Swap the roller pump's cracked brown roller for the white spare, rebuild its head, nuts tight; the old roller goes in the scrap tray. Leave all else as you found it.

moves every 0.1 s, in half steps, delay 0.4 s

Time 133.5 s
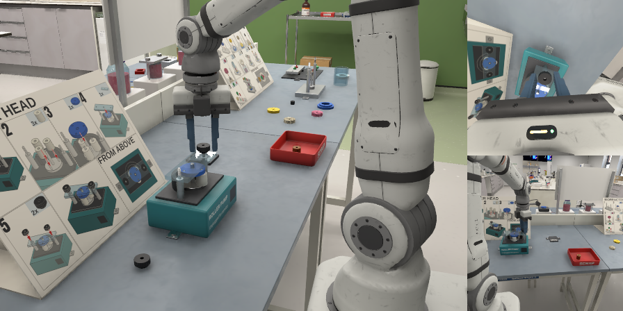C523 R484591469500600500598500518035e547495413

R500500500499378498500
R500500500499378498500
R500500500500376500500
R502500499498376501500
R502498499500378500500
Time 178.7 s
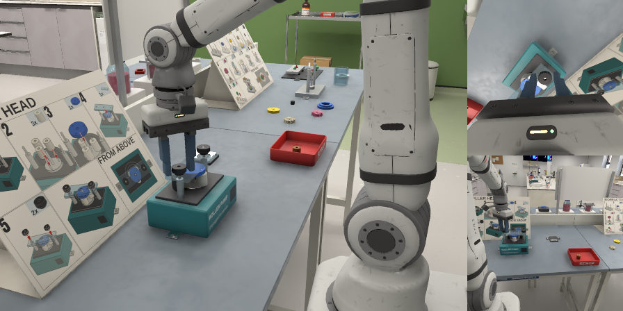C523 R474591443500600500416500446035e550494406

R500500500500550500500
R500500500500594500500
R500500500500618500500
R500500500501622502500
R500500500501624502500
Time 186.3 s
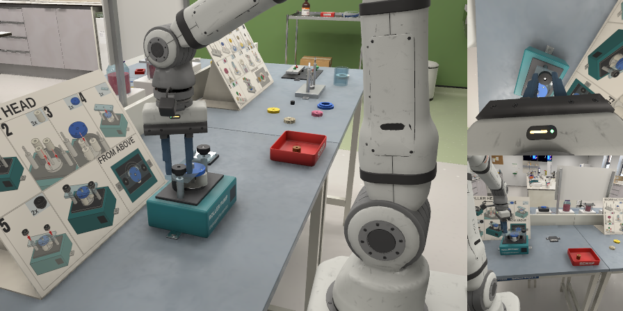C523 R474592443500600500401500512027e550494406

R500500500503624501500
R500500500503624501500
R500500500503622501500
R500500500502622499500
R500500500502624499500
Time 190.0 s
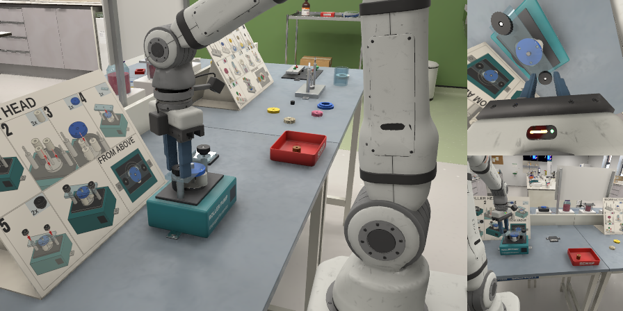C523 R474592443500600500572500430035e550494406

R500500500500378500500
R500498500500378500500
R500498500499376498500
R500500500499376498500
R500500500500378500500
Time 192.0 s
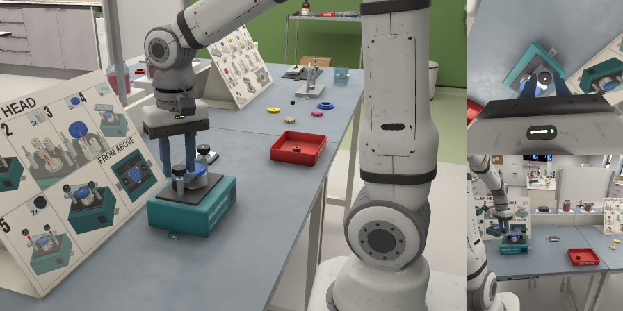C523 R474592443500600500416500446035e550494406

R500500500500500500500
hold
R500500500500526500500
R500500500500574500500
R500500500500610500500
R500500500501622502500
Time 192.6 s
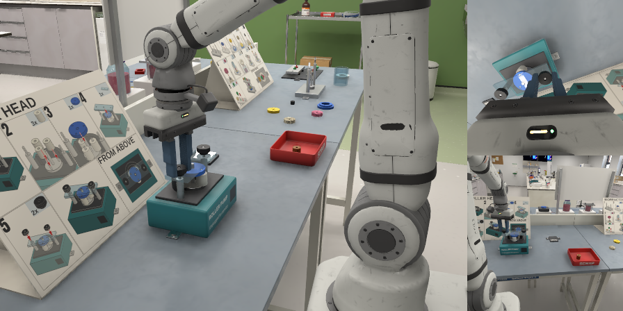C523 R474592443500600500437500422026e550494406

R500500500501622502500
R500500500501622502500
R500500500501624502500
R500500500501624502500
R500500500501622502500
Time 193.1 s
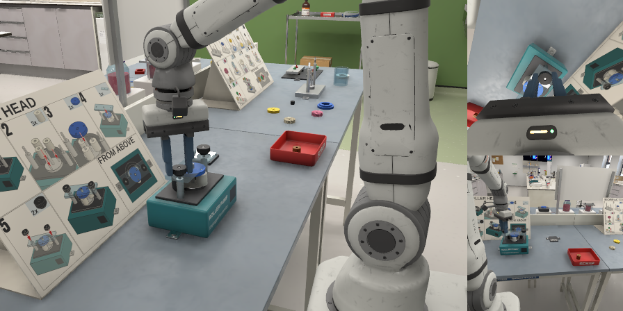C523 R474592443500600500402500479026e550494406

R500500500501622502500
R500500500503622501500
R500500500503624501500
R500500500502624499500
R500500500502622499500
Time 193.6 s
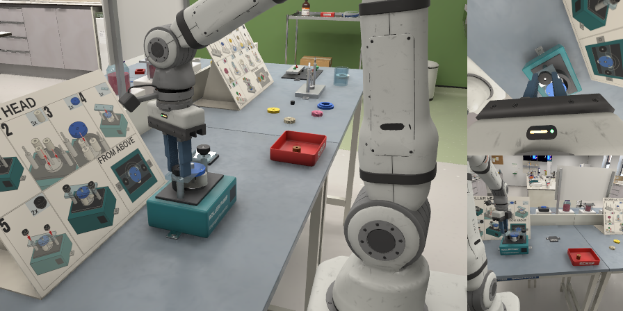C523 R474592443500600499447501585026e550494407

R500500500502622499500
R500500500502622499500
R500500500502624499500
R500500500502624499500
R500500500502622499500
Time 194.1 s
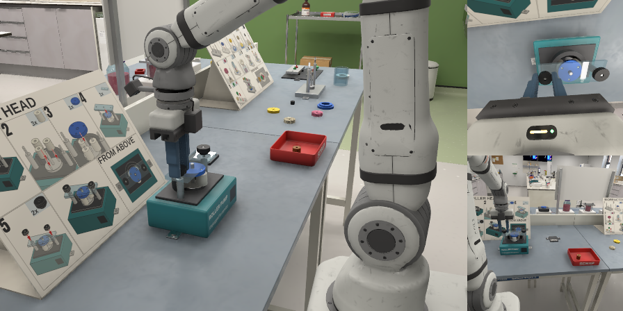C523 R474592443500600499554501584026e550494406

R500500500502622499500
R500500500500622500500
R500500500500624500500
R500500500500624500500
R500500500500624500500
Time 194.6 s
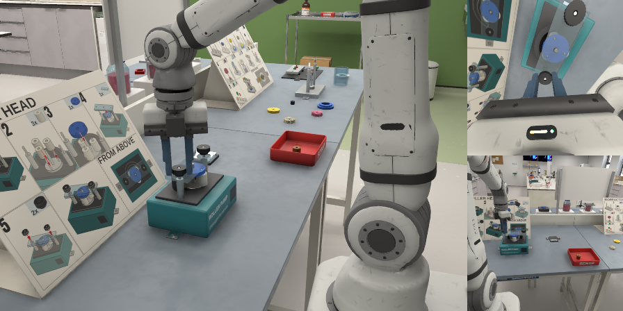C523 R474592443500600500599500489026e550494406

R500500500500614500500
R500500500502598499500
R500500500502578499500
R500500500501562502500
R500500500501542502500
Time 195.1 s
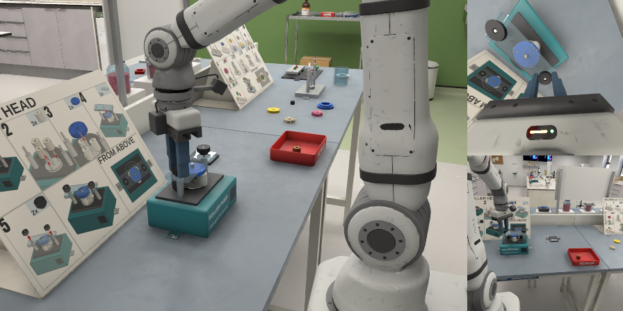C523 R474592443500600500535500406027e550494407

R502500499500522500500
hold
hold
R500500500500504500517
hold
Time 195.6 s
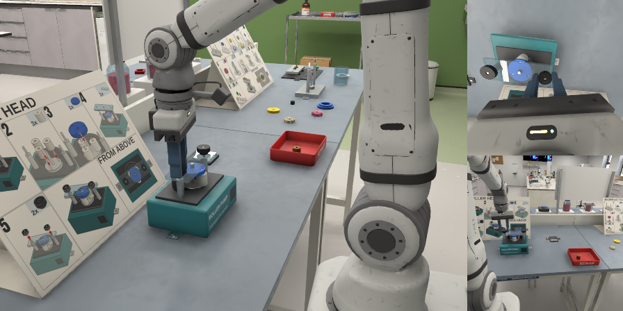C523 R474592443500600500480500402026e550494406

hold
hold
hold
hold
hold
hold
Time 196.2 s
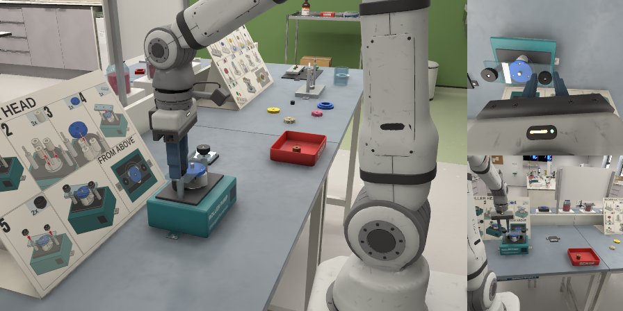C523 R474592443500600500479500402036e550494406

R500488500
R502474499500500500537
R504450501
R509430501
R527416503
R550412503
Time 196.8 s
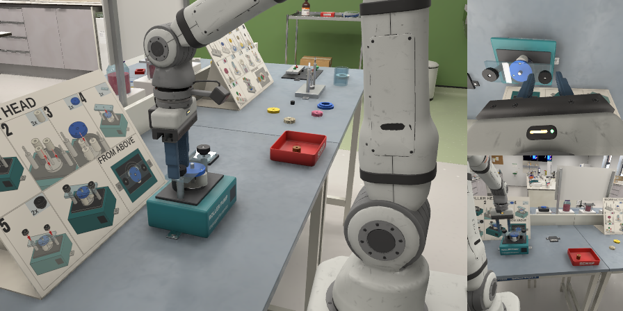C523 R474590443500600500478500402043e551494406

R573426503
R585450505
R579476505
R565494504
R541504502
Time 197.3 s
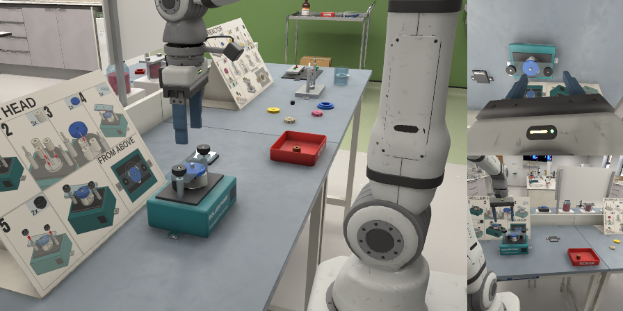C523 R482571443499600500478500402077e560494401

R522504503
hold
hold
R500500500
hold
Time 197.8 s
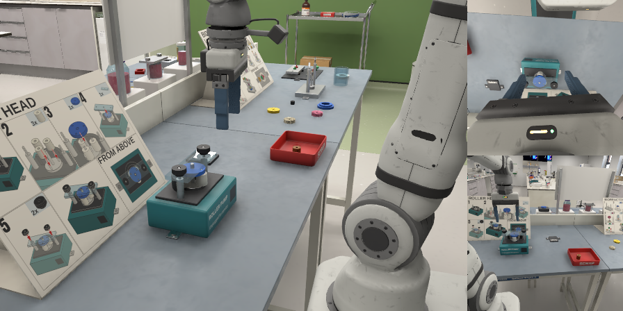C523 R498567444499600500478500402080e573495392

hold
hold
hold
hold
hold
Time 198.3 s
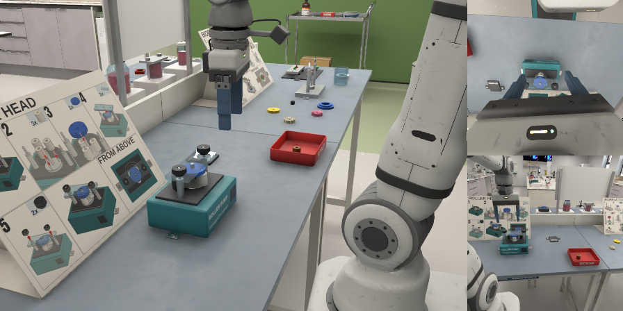C523 R499567444500600500478500402080e574495391

hold
hold
hold
hold
hold
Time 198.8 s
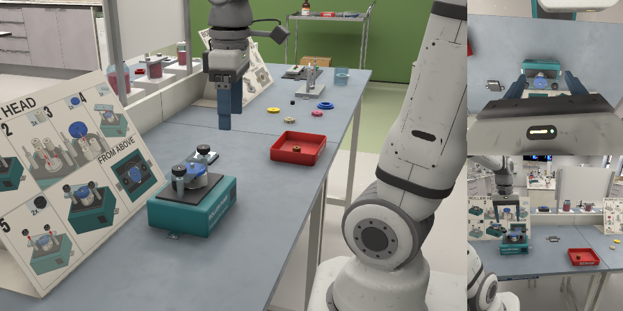C523 R499567444500600500478500402080e574495392

done
